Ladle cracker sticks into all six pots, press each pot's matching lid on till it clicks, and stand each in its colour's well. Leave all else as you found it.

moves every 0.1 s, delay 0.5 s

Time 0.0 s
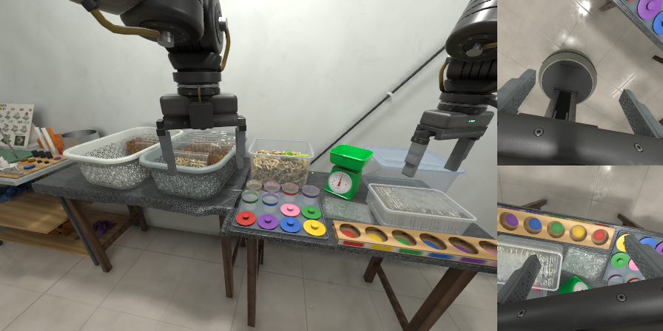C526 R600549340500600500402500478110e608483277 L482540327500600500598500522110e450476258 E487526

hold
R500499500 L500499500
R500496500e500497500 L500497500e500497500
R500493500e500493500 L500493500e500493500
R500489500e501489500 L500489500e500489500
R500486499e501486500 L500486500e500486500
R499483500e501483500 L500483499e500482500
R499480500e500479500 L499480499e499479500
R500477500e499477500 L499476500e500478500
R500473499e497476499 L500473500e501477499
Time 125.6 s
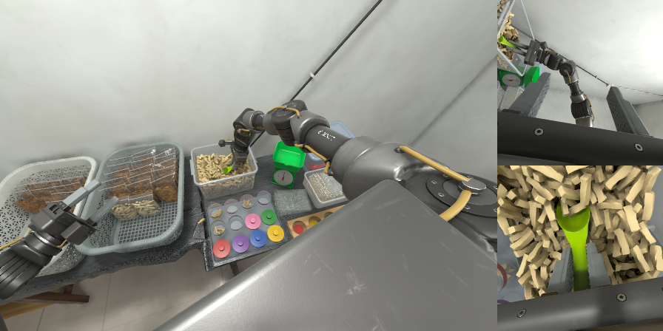C552 R480685392465593491473499596018e536585354 L408607313550501587500400500075e399636206 E470552

R506465487492528504500
R502471486484529497500
R498479486475527491500
R494483488470526488500
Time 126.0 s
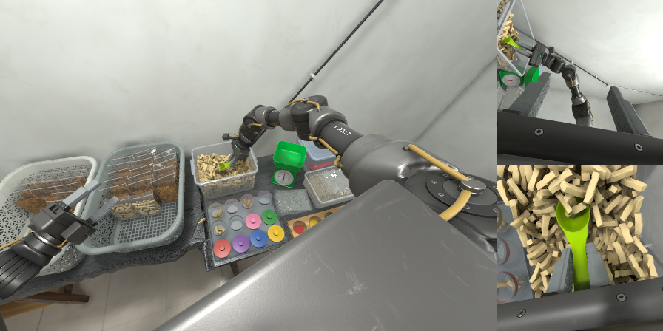C552 R479674391451587491479498598018e554581358 L409607313550500586500400500075e399636206 E470552

R493485489469525487500
R495487492474521489500
R497489494480515492500
R499494496489508495500
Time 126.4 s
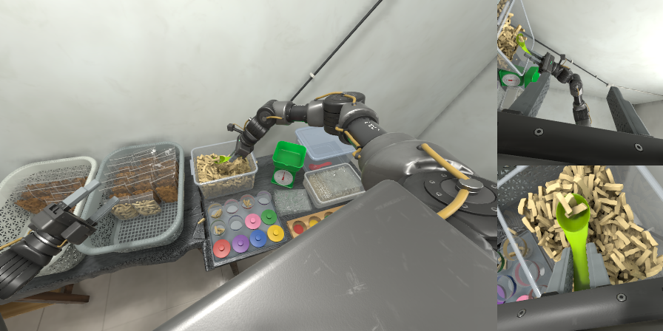C552 R480661387448585497517514598018e564578359 L408607313550500586500400500075e398636206 E470552

R499497498
hold
hold
hold
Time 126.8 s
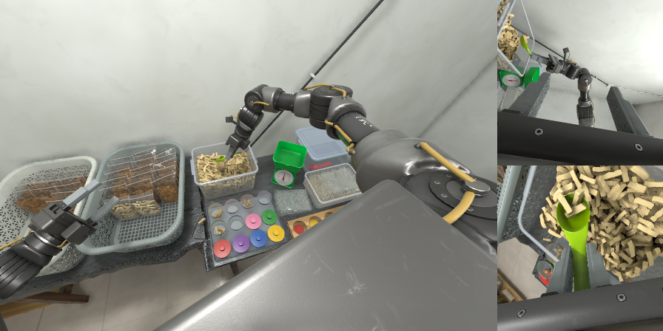C552 R479655383457588478550543575018e553575360 L409607313550500587500400500075e399636206 E470552

hold
R503500491503501501500
R506499481506501501500
R512498467509502502500e551517493
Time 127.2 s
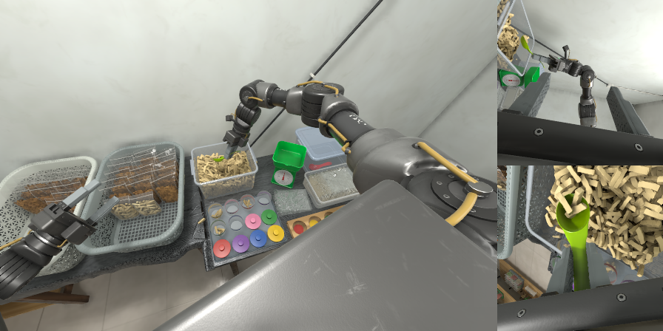C552 R479654382459588475555546570018e550574360 L409607313550500587500400500075e399636206 E470552

R516496458512502502500e554519489
R519497452515503503500e553516487
R517496449515503503500
R516499447514503503500
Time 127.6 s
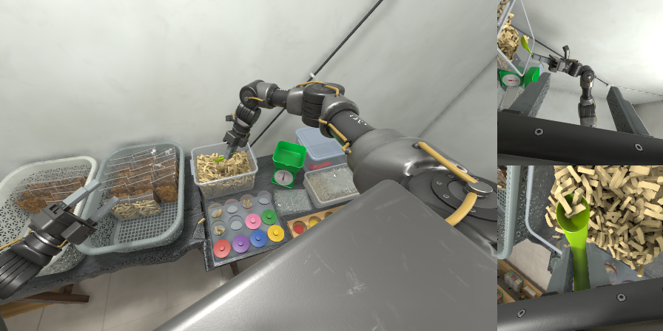C552 R480655380459588477555544571018e557576359 L409607313550500587500400500075e399636206 E470552

R514502449513502503500
R512513450509501502500
R508524453505501501500
R506533455
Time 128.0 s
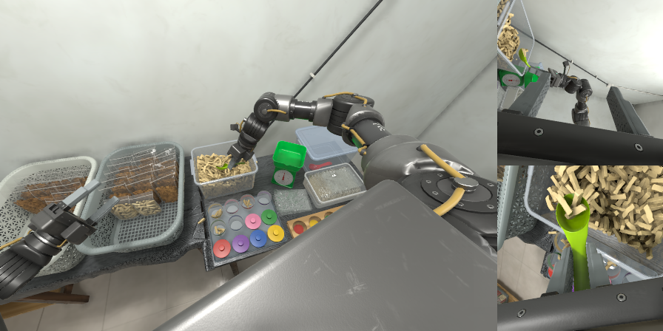C552 R485653363456590496557532576018e577582355 L408607313550500586500400500075e399636206 E470552

R504536455
R504537455
R504536455
R503534457498503503500
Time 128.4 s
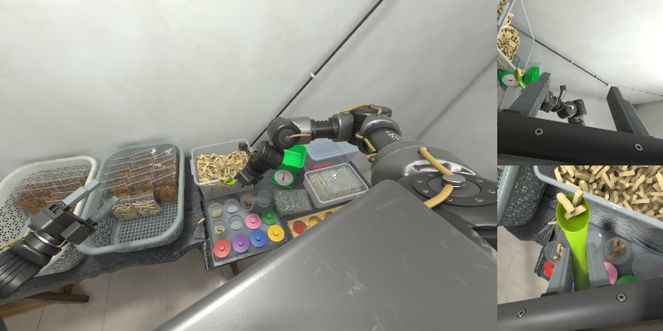C552 R491656343453588511559522578018e584589350 L408607313550500586500400500075e399636206 E470552

R502531461496508506500e520533463
R499523471490518512500e528528458
R495514481485527519500e532525454
R492506491480534525500
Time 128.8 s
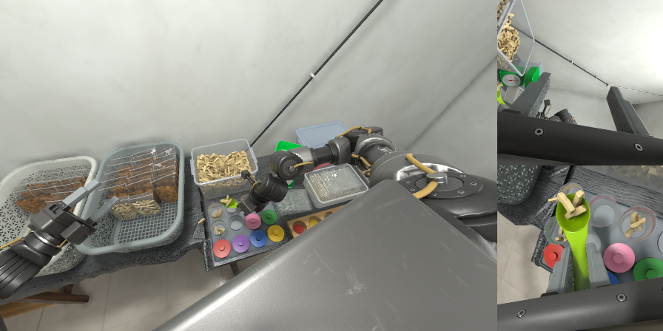C552 R493673322453588512559521578018e585604341 L409607313550500587500400500075e399636206 E470552

R491501498477535527500
R491497503474534528500
R491495505471532529500
R494494507468529529500
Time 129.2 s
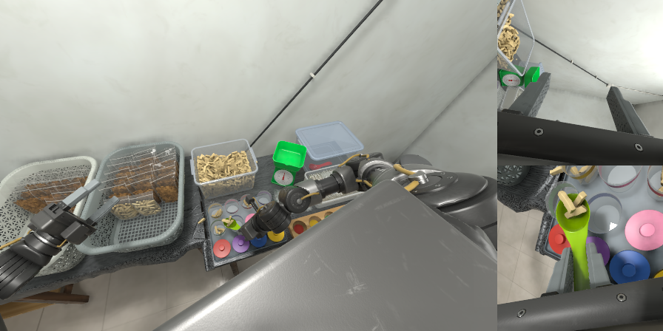C552 R493682310446583512568535564018e594616325 L409607313550500586500400500075e399636206 E470552

R498492509467526529500
R502491510465523530500
R506491511464520530500
R509491512462516531500
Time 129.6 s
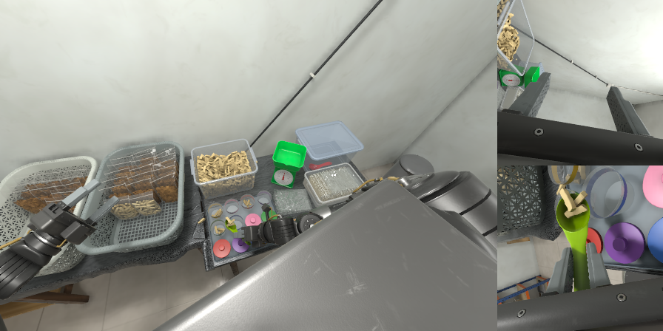C552 R489683308426565517567574511018e602621310 L408607313550500587500400500075e399636206 E470552

R511491513461513531500
R512492514461509530500e500505486
R514493515462506529500e497507486
R512492512470504526500e495509485
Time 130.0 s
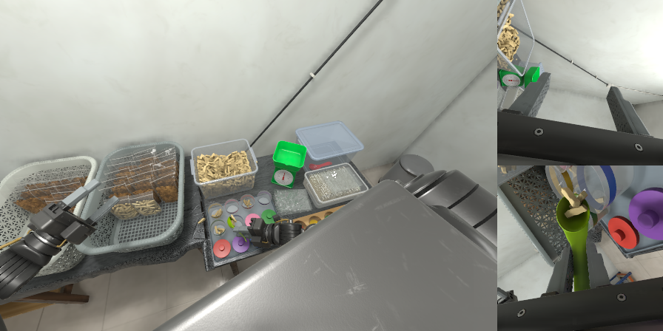C552 R489680312411539521526585454018e606623302 L408607313550500587500400500075e399636206 E470552

R509492507480502520500e494510484
R505492504490501513500
R502494501497500508500
R500496500
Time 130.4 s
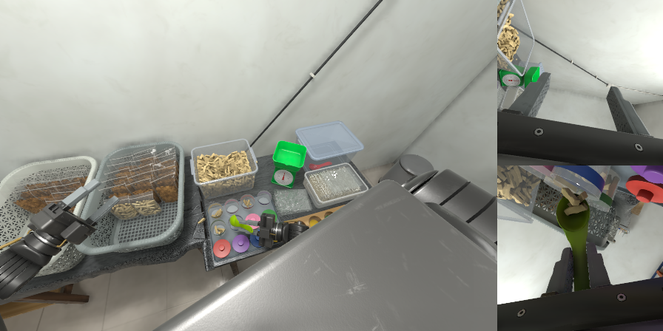C552 R494676318403508523482542411018e607625296 L408607313550500587500400500075e399636206 E470552

hold
hold
hold
hold
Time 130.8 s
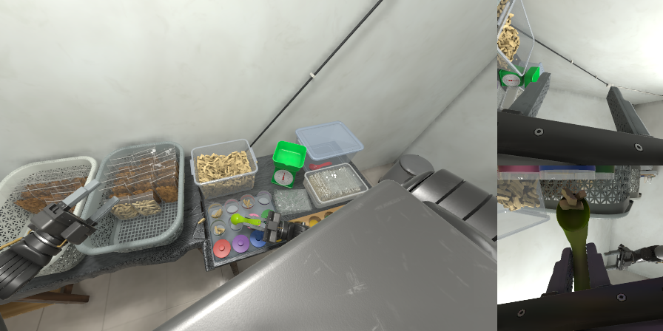C552 R497673320404492525474521406018e605628291 L408607313550500587500400500075e399636206 E470552

R500498500500500502500
R502495499501500504500
R503491499502500508500
R504488499503500510500
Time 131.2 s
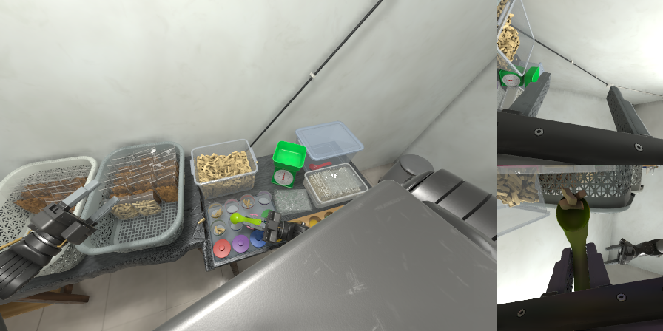C552 R497673320404491525474521406018e605628291 L408607313550500587500400500075e399636206 E470552

R504487498503500512500
R504487499503500512500
R504487499503501512500
R504488499503501511500
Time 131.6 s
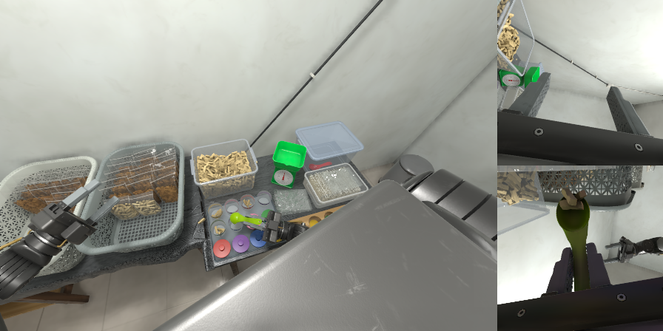C552 R498671320404485525473520406018e605629290 L409607313550500587500400500075e399636206 E470552

R503490499502500509500
R502493500502500507500
hold
R500499500
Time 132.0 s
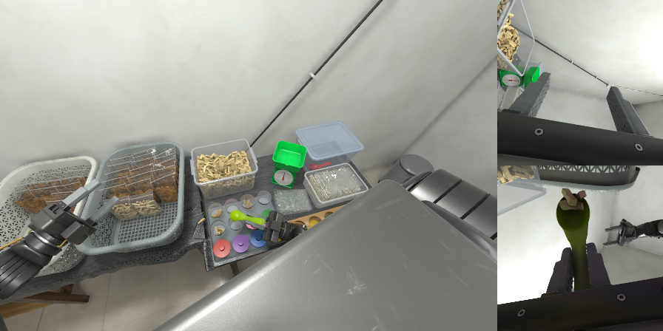C552 R499666319408469524469520407018e601631286 L409607313550500587500400500075e399636206 E470552

hold
hold
hold
hold
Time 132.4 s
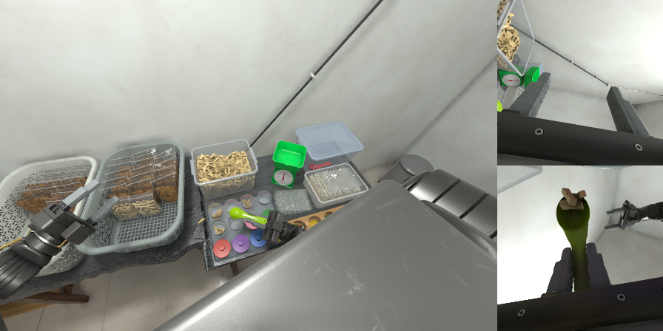C552 R500663319412459523467519408018e599634283 L408607313550500587500400500075e399636206 E470552

R496506501497500490500
R492512502496500478500
R488517500500500468500
R485520496508500463500
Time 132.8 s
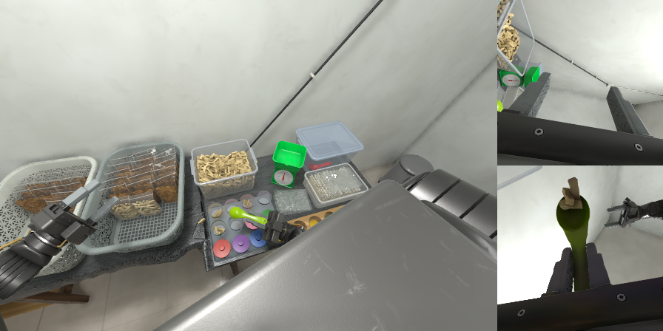C552 R500663319412459523467519408018e599634283 L408607313550500587500400500075e399636206 E470552

R484517490521499462500
R486512485532496466500
R487510484538492469500
R489510486539489470500e495496518
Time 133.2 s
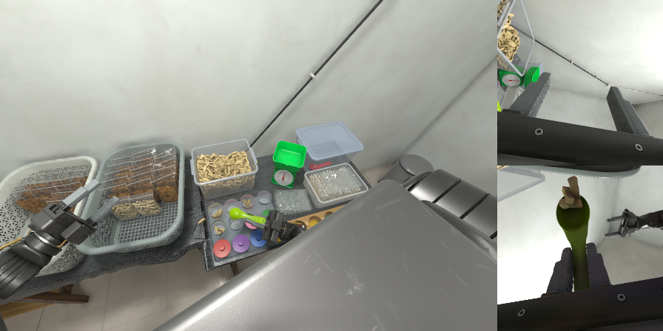C552 R498666320406477525470522407018e606628291 L409607313550500587500400500075e399636206 E470552

R491511488538486471500
R493510490537483471500
R496509491535480471500
R499507492534477471500
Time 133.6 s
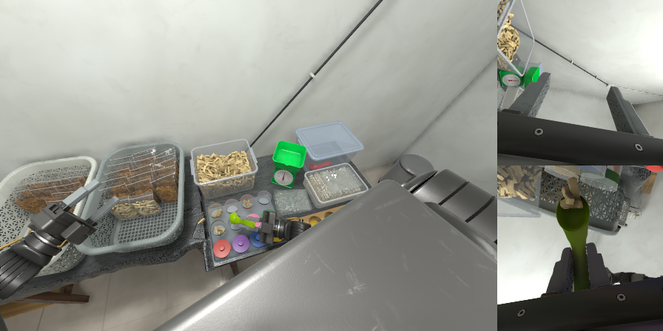C552 R492672315404518523493561421018e609622300 L409607313550500587500400500075e399636206 E470552

R503506494533474472500
R506505495531472473500
R508503499528469474500
R509500502526466474500
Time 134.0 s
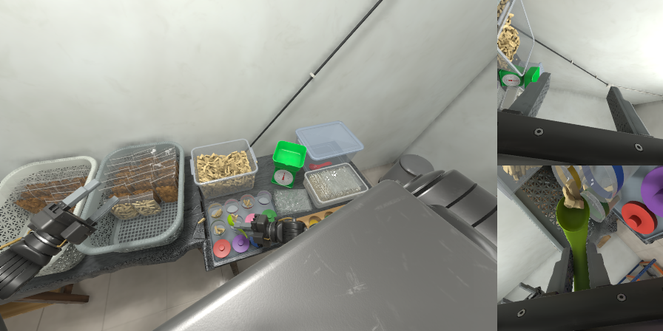C552 R488676310414548520542586472018e606621307 L408607313550500587500400500075e399636206 E470552

R509495508523466475500e472478549
R508490514520468477500
R505481524515474482500
R502473533510482486500
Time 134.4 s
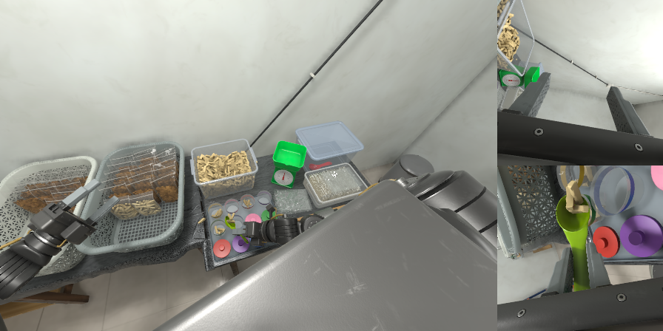C552 R490678308431570516571564530018e601619315 L408607313550500587500400500075e399636206 E470552

R500466540505489491500
R499462545502493494500
R499460545501495495500
R498458546501496496500
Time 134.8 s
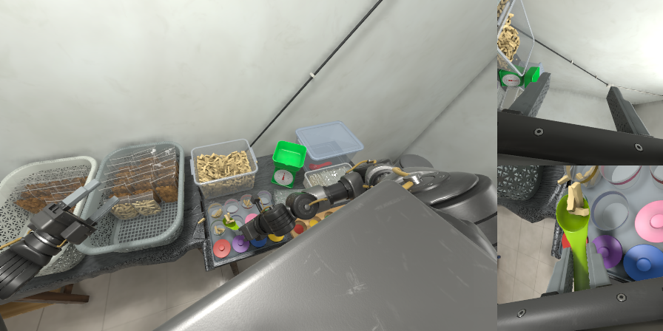C552 R493674314449585512561527574018e589609335 L409607313550500587500400500075e399636206 E470552

R496461546501495497500
R494466546501492498500
R489480547503485500500
R485495546503478503500e502491502
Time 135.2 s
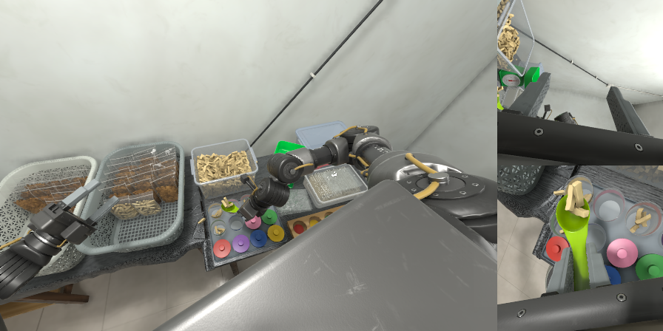C552 R493661328455588511554517583018e581591350 L409607313550500587500400500075e399636206 E470552

R481507547504473505500e495497502
R478512549504470506500
R475515549505469506500
R473515548505469506500
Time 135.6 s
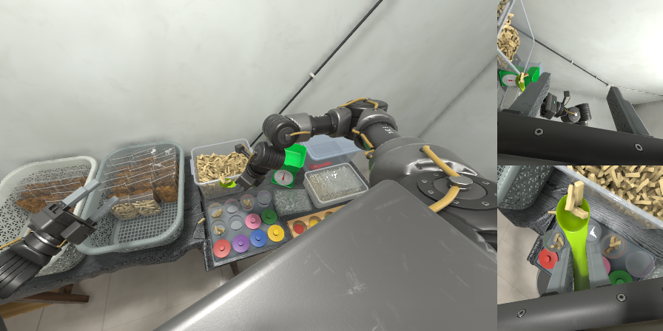C552 R491646347457590509545513588018e580579355 L409607313550500587500400500075e399636206 E470552

R473514544505471506500e444492511
R473513540504473505500e433484508
R476513535504477504500e427484503
R478515528504482503500e427492495
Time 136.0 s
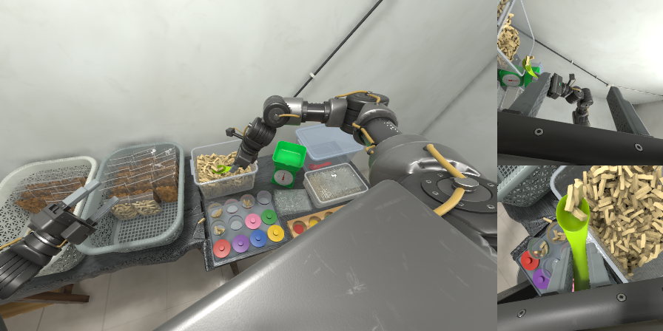C552 R483650367451587495507510599018e573578357 L408607313550501587500400500075e399636206 E470552

R480517522503486502500e426502486
R482520513502491501500e437514480
R484523504502496501500e454524478
R488524497e471525481
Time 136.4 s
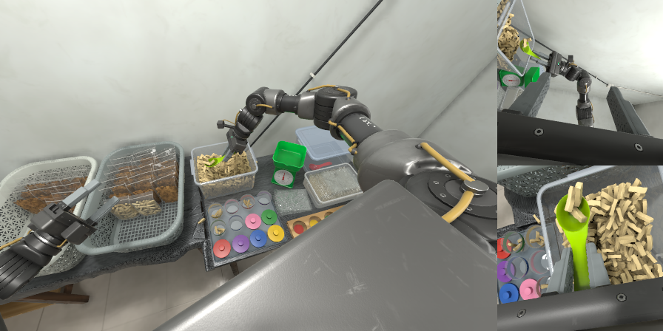C552 R472655384449583479467504594018e547573360 L408607313550500587500400501075e399636206 E470552

R491518497e482519486
R493509497e490511491
R493505496500502500500e496504497
R494503495500506500500e512495507
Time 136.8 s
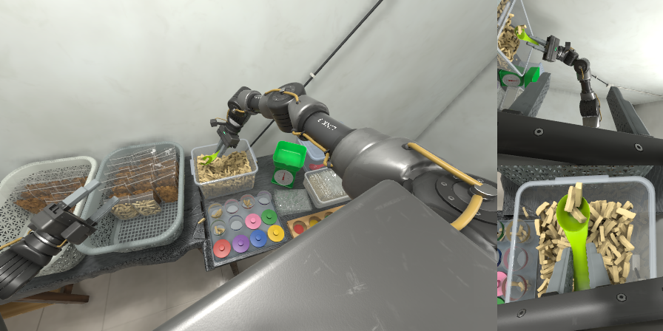C552 R464663392451583473450499587018e522578353 L409607313550500587500400500075e399636206 E470552

R497504493500511500500e531493517
R500502491500516500500e549496521
R502500490500519500500e556503517
R502499490500521500500
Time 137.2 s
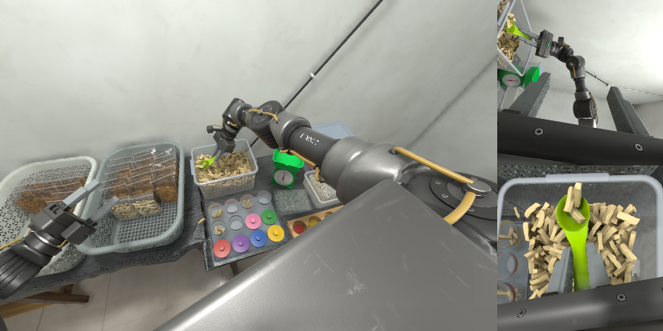C552 R460668390450583474451499587018e517583349 L408607313550500587500400500075e399636206 E470552

R501500490500522501500
R499501489499522501500
R498501488499522501500
R498501489500521500500e520517494
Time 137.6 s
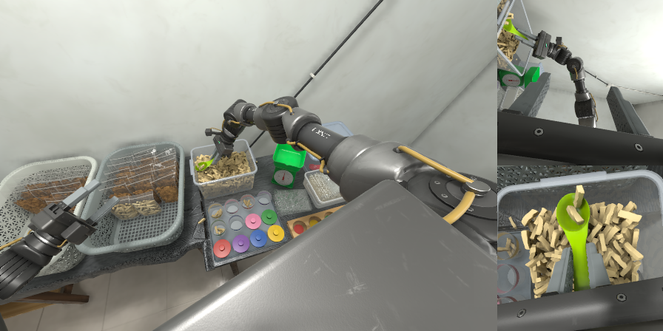C552 R459670387447583484470499595018e534582355 L408607313550500586500400500075e399636206 E470552

R499500490500519501500e516516494
R505497494500515500500
R511493498500510500500
R518489502500505501500
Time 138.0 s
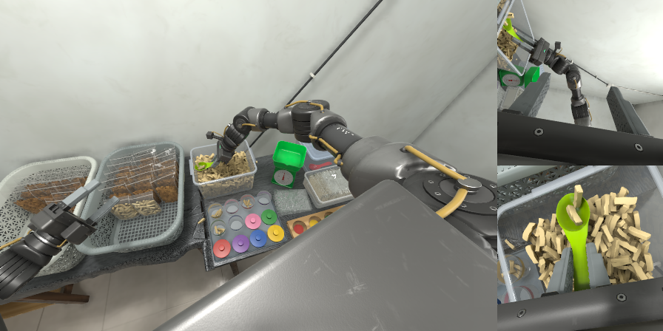C552 R460669383445583502502499600018e549587356 L408607313550500586500400500075e399636206 E470552

R521487503501503504500
R523487502503506511500
R522488499506510517500
R519489497507511519500
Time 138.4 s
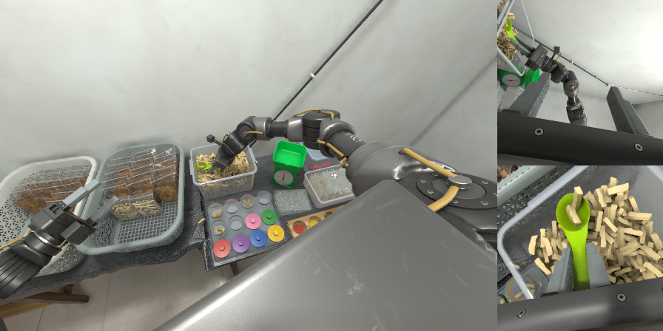C552 R461669381446583513522499597018e556590354 L409607313550500587500400500075e399636206 E470552

R515490497506510518500
R509494499504506512500
hold
hold
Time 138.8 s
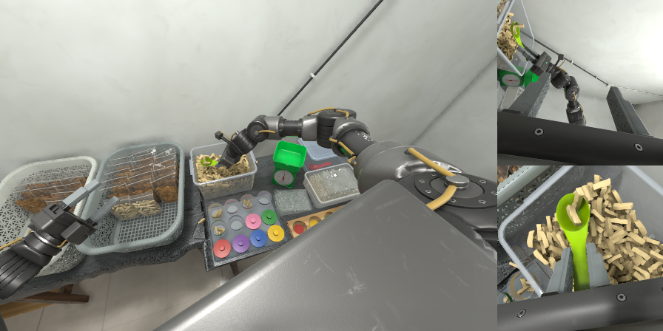C552 R470663381437575523533499595018e572592352 L409607313550500586500400500075e399636206 E470552

R499501499
hold
hold
hold
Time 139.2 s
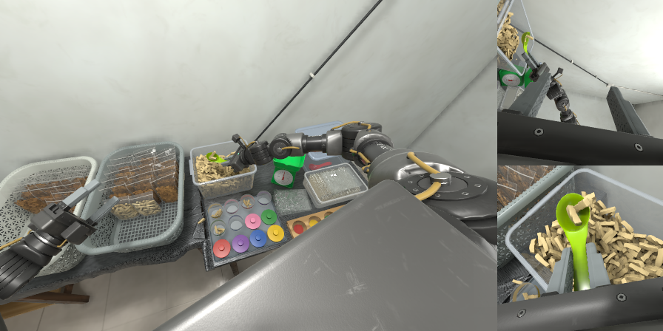C552 R474660381429562533542499591018e583596346 L408607313550500586500400500075e399636206 E470552

R500498501501497499500 L504503506498500497500
R500495502503493498500 L509508514495501494500
R501491504505488496500 L518514526490501490500
R501488505507483494500 L525519535486501486500
